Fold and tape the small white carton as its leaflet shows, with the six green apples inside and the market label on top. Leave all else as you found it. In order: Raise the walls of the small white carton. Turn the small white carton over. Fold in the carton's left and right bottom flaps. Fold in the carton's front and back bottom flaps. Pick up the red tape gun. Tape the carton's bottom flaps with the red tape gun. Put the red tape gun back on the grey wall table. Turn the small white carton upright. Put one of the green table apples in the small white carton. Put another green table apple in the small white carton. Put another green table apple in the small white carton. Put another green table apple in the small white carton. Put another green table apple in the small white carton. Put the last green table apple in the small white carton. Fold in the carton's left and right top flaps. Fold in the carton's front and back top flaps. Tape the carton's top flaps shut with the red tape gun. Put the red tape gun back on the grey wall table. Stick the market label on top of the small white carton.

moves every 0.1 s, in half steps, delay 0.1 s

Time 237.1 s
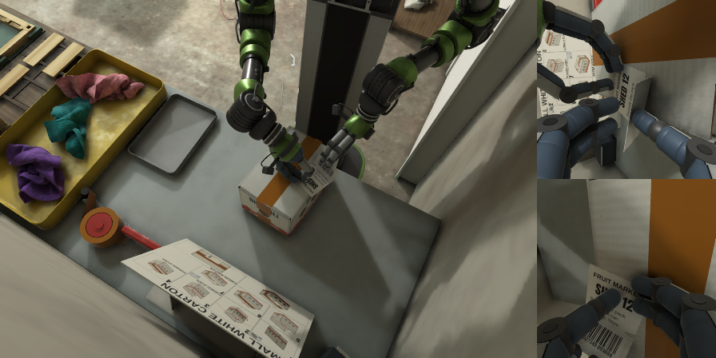C564 R517724364536591477423542547010t500486645i512513647m488512646e488691470 L536720374439555442540584538012t500514644i512485646m488485646e629677455

L497502501500500500500t500505502
hold
hold
L503502503506502494500t500499500
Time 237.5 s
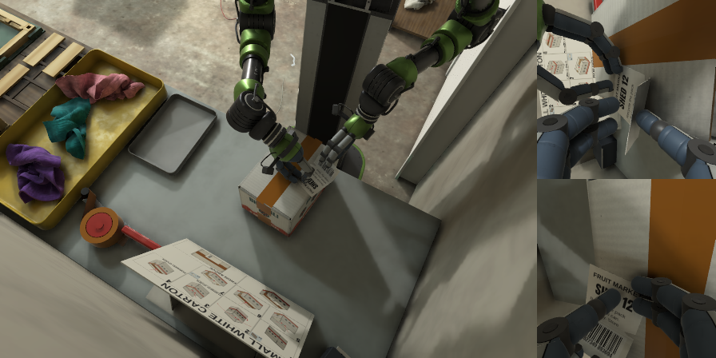C564 R517724364536591477423543547010t500486645i512513646m488512646e488691471 L536720374439554443540584537016t500518646i512485646m488485646e629677455

L510502508510504489500
Rm500514504 L510502508t500498499
hold
Ri500506503
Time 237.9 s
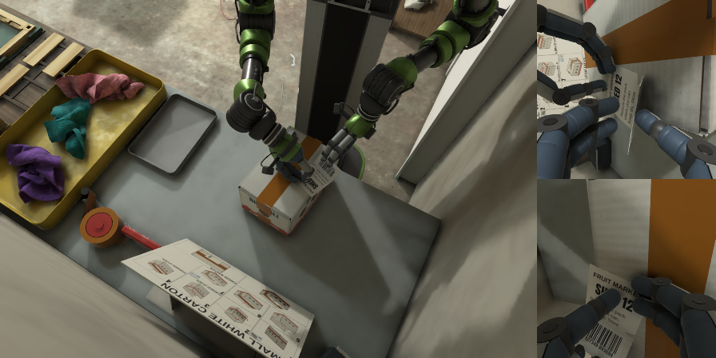C564 R517724364536590477423543547010t500486645i512513646m488512646e488691471 L537721375440560446544580540015t500517646i512485646m488485646e628678455

Lt500496500i500503500m500504500
Lt500495500i500504500m500505500
Lm500505500
Rm500514505 Lt500495500i500504500m500505500
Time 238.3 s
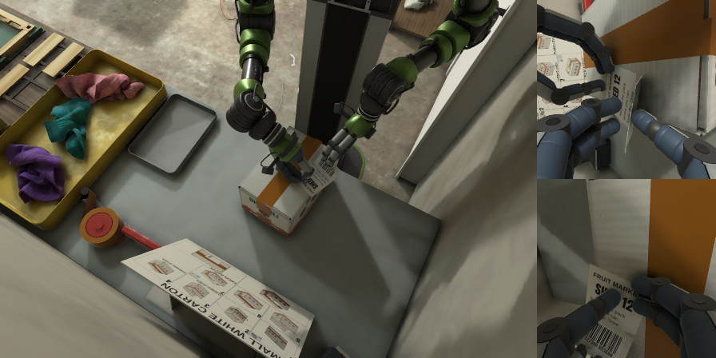C564 R517724364536590477423543547010t500486645i512513647m488512646e488691471 L537721376440560446544580540008t500513645i512487646m488488647e628678455

Rm500515505 Lt500495500i500504500m500505500
Lt500495500i500504500m500505500
R499510502 Lt500496500i500504500m500505500
R497498501500508500500i500506502 Li500504500m500501499
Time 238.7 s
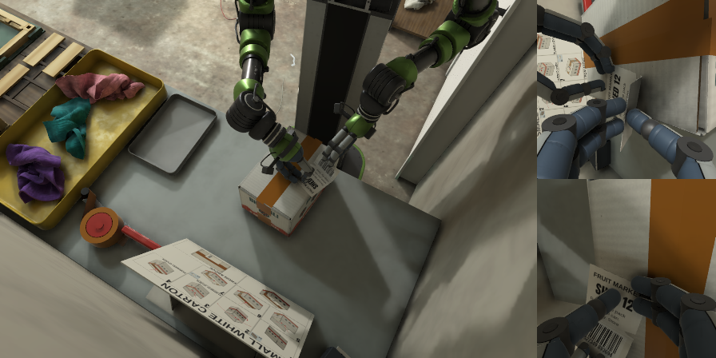C564 R517724364536590477423543547010t500486645i512513647m488513647e488691470 L537721376440560446544580540000t500508646i512491646m488492647e628678455

R491486501500514500500m500515504 Lt500497498i500501499m500504498
R474482501500514500500 Lt500493497i500504498m500507497
R453486500i500499499 Lt500489495i500506497m500510496
R437494499500504500500i500496498m500502500 Lt500489495i500507497m500510496
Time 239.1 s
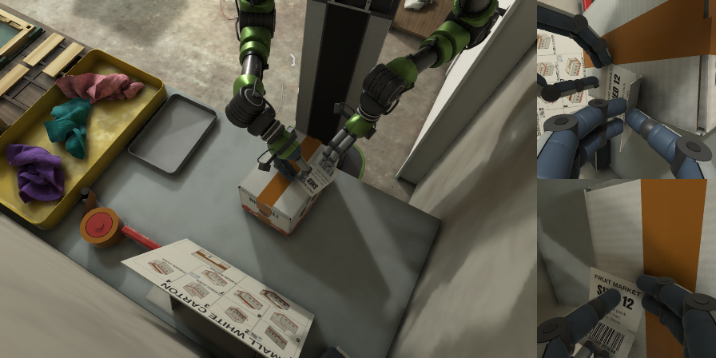C564 R514722364534591475426542552018t500486645i512518649m488524650e488691472 L537721375440560446545580540000t500508646i512493646m488492647e628678455

R432498499i500495498m500491497
R441504498m500488496 Lm500510496
R454510498m500490497
R471518498
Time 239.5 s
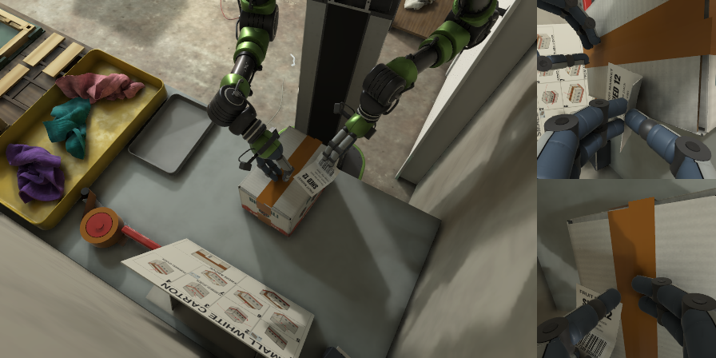C564 R503722364534590475427543553012t500486645i512514647m488517647e489691471 L537721375440560446545580540000t500507645i512493646m488493647e628678455

R485520501
R495516502
hold
hold
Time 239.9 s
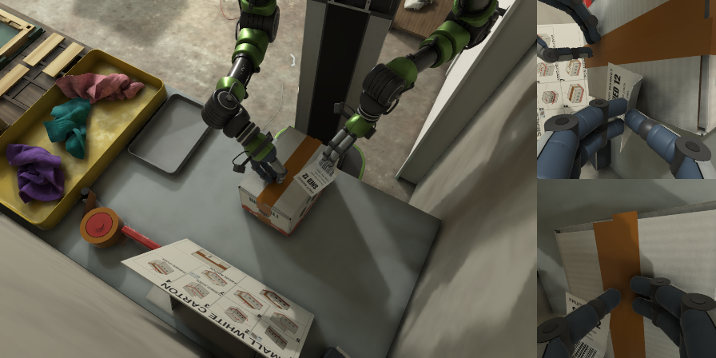C564 R500725364534590475427543553009t500486645i512512646m488512646e489691470 L537721375440560446545580540000t500506645i512493646m488493647e628678455

Ri500502501
Rm500502501
Ri500503501
Rm500503502
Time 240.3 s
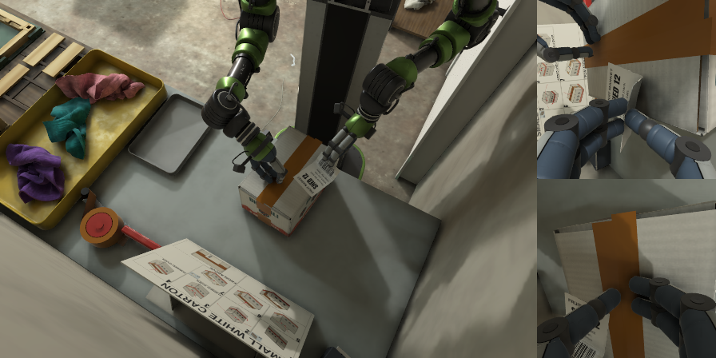C564 R500725364534591475427542553008t500486645i512511646m488511646e489691470 L537721376440560446545580540000t500506645i512493646m488493647e628678455

Ri500504501 L497500501
Rm500504502
Ri500504502
Ri500504502
Rm500504502
Ri500504502m500505502
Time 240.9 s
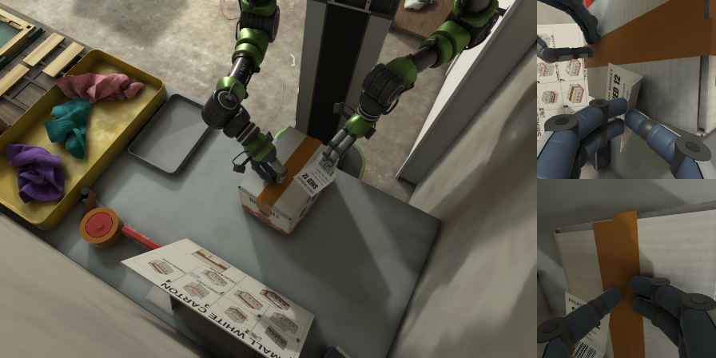C564 R500725364534591475426542553009t500486645i512512646m488512646e489691470 L537721376440560446545580540000t500506645i512493646m488493647e628678455

hold
Ri500505502 L498498499
Rm500505502 L496494499501500498500
R500506500 L494490498
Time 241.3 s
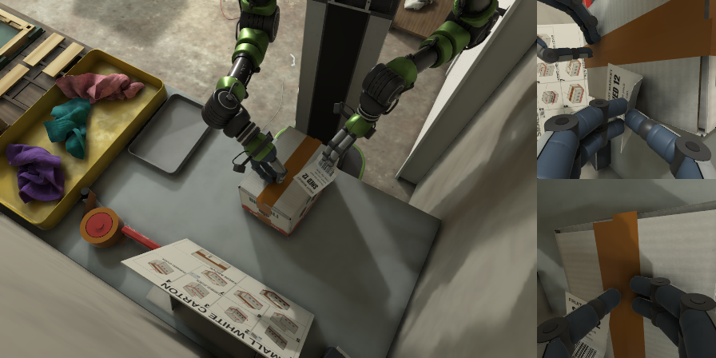C564 R500724364534591475427543553009t500486645i512512646m488512646e489691470 L537720376440560446545580540000t500506645i512493646m488493647e628678454

Rm500506502 L493486495503498499500
L493486495
Ri500505502 L493486495
L495488496
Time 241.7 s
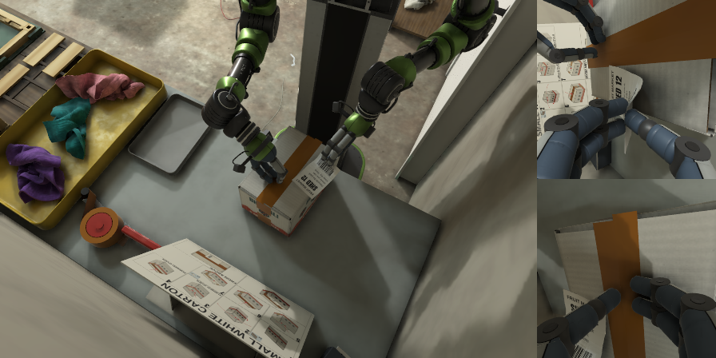C564 R500724364534590475427543553009t500486645i512512646m488512646e489691470 L536718375441561447545579541000t500506645i512493646m488494646e626679453

Ri500506502 L495488496t500494498i500505498m500505498
Rm500507502 L495488496
L493488495500498500500
L494488494t500494497
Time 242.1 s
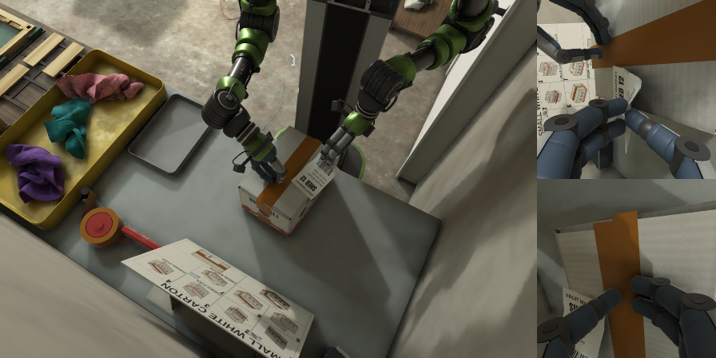C564 R500724364534590475427543553009t500486645i512512646m488512646e489691470 L535716374441561447545579541000t500506645i512493646m488494647e625680452

L494488494
Ri500506502m500507502 L495488496
L493486495
L493486495500498500500
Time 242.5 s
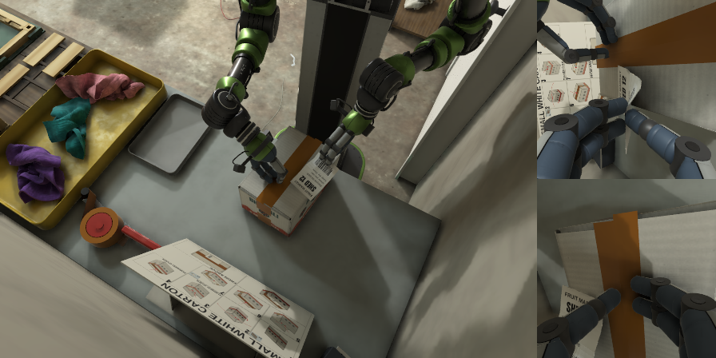C564 R500724364534590475427543553009t500486645i512513647m488512646e489691470 L535714373442561446544579542000t500506645i512493646m488494647e624681451

L493488495
Rm500507502 L493490495
Ri500507502 L493490495500498500500
Rm500508502 L493488495
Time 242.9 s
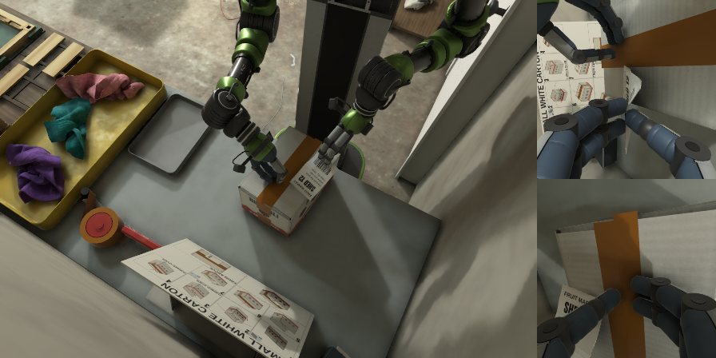C564 R500724364534590475427543553010t500486645i512513646m488513646e489691470 L533712372442561446544579542000t500506645i512493646m488494647e623682449

L493488495498498499500
L493488495
L491488495499498502500
L491488495499498502500
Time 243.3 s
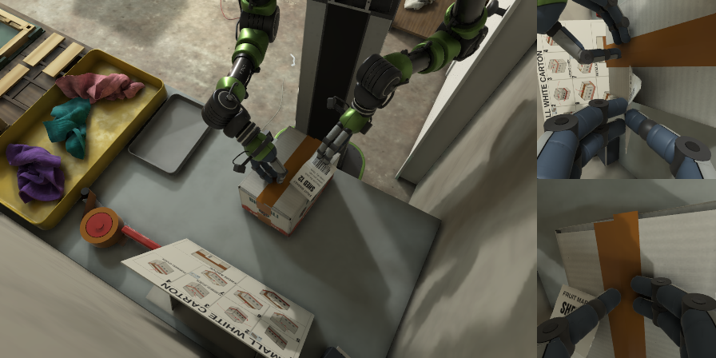C564 R500724364534590475427543553010t500486645i512513646m488513646e489691470 L532710371443561445544579542000t500506645i512493646m488494647e621683447

L493488495
Rm500507503 L493490495
L493490495500498500500
L491488495
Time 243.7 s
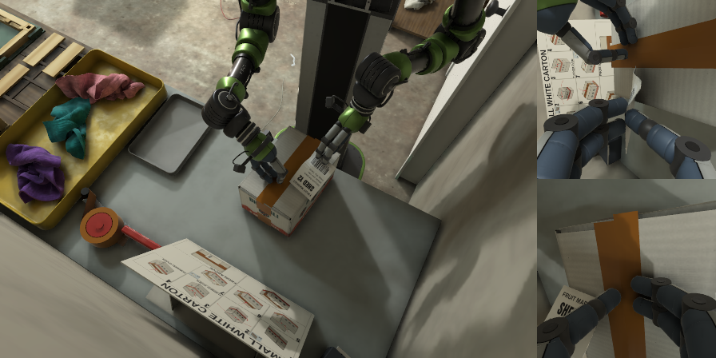C564 R500724364534590475427543553010t500486645i512513646m488513646e489691470 L531708371443560444543580542000t500506645i512493646m488494647e620684446

Rm500508503 L493488495499498502500
L493488495497498501500
L493490495
L493488495
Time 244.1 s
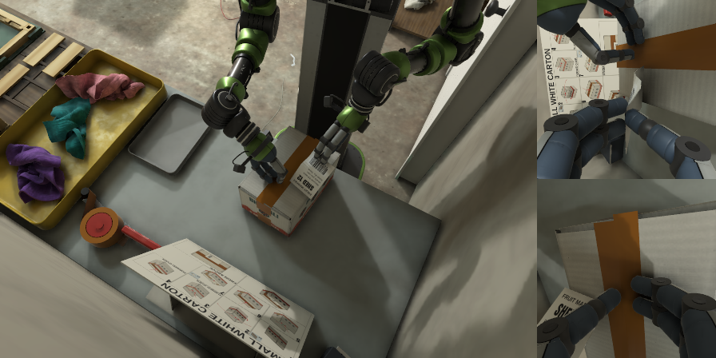C564 R500724364534590475427543553010t500486645i512513646m488513646e489691470 L530706370443560443542580542000t500506645i512493646m488494647e619685445

L493488495499498502500
L493490495
hold
hold
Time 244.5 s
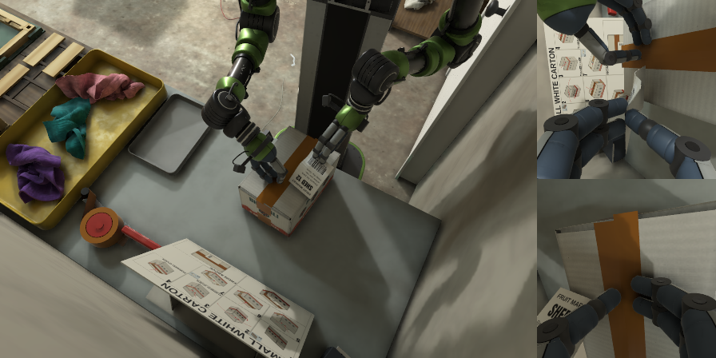C564 R500724364534590475427543553010t500486645i512513646m488513647e489691470 L529704369444559442541581542000t500506645i512493646m488494647e618685443

hold
R497494501 L489502507494492504500
R497480501 L478506513486484510500
R496466501i500505502 L472510520482478515500
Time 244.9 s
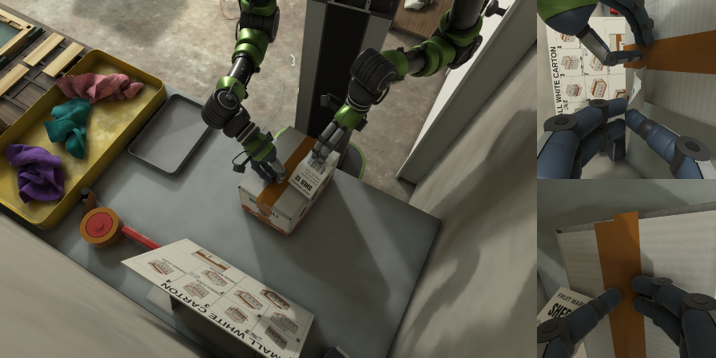C564 R500724364534590475427543553011t500486645i512514647m488514647e489691470 L528704369444558441540582542000t500506645i512493646m488494647e618685443

R496456501i500498500m500501500 L473514522482478515500
R496454501i500495498m500495498 L484522520487486512500
R497458501i500495498m500494498 L495530515
R500472500m500495498 L502534511497498501500
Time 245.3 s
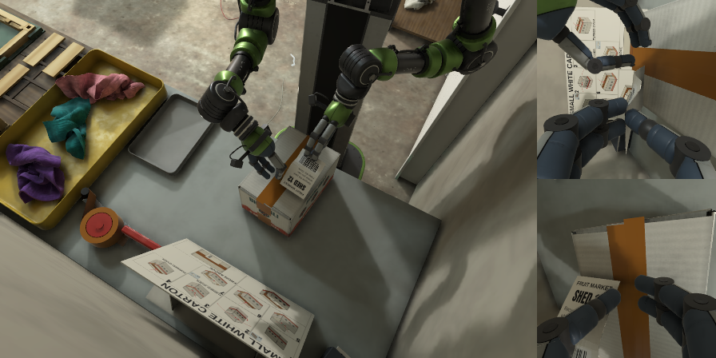C564 R499717364534591475427542553013t500486645i512515647m488517648e489691469 L524707372448546428527589537000t500506645i512493646m488494647e626684437

R503486499 L506536513501500498500i500506497m500504498
R520500492i500499500 L508534513505500498500
R538508484 L510534514508500495500
R555514477 L510532514512500491500
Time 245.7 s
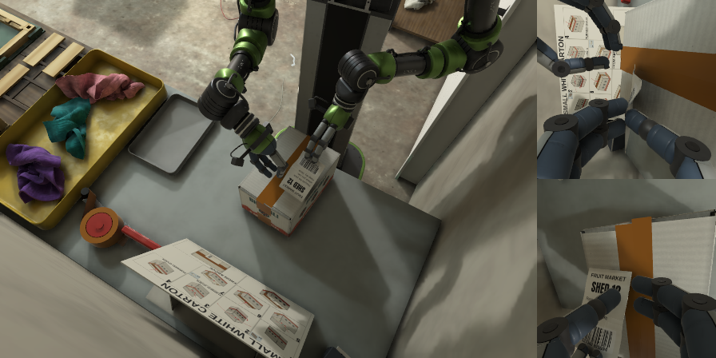C564 R501714363534591475427542553011t500486645i512513647m488514647e489691468 L525713374449547428527588538000t500506645i512493646m488494647e629682436

R563516474 L509532512515500488500
R564516474 L507532511519500488500
R557514478 L505532508519500488500
R537508486 L502522507514500490500
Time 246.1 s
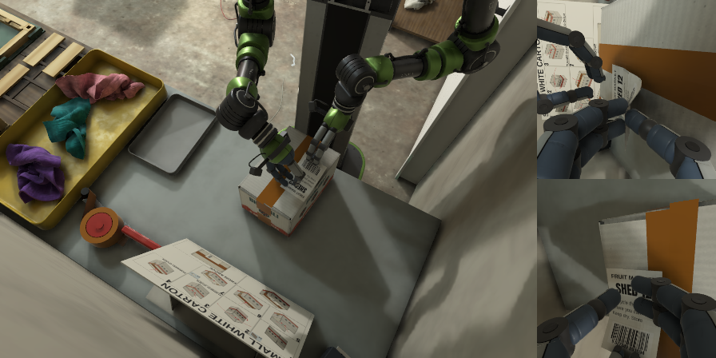C564 R510717358534591475426542553010t500486645i512513647m488514647e488692465 L526719376452556432532583545000t500506645i512493646m488494646e627683437

hold
L499502502
hold
hold
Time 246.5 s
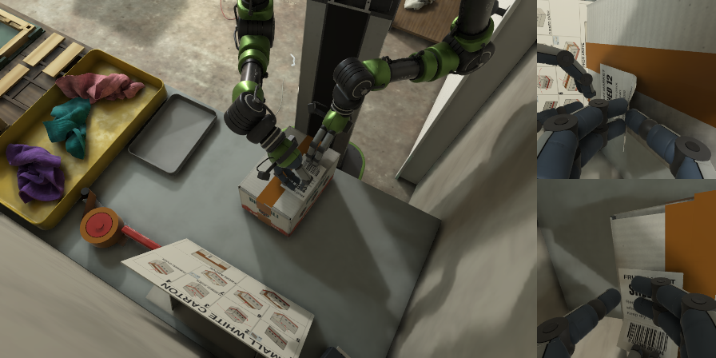C564 R515718356534591475427542553010t500486645i512513647m488514647e487692464 L527722376454562436536579550000t500506645i512493646m488494647e624684437

hold
hold
L501500503
R499500502
hold
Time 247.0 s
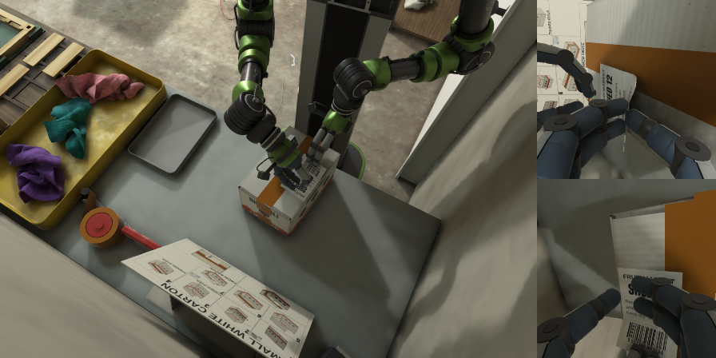C564 R515718356534591475427542553010t500486645i512513647m488514647e487692464 L527722376454562436536579550000t500506645i512493646m488494647e624684437

L501498503
hold
hold
hold
